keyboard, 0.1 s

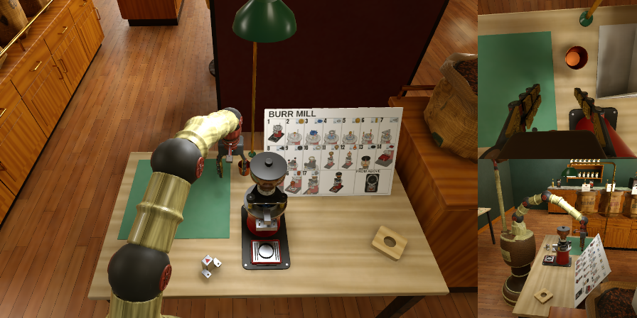R -39 984 816, 0 100 2, 100 0 -1, 76. Base. Camera 1084, -1 75 67, 100 1 0

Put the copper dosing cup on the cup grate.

> d11 w17
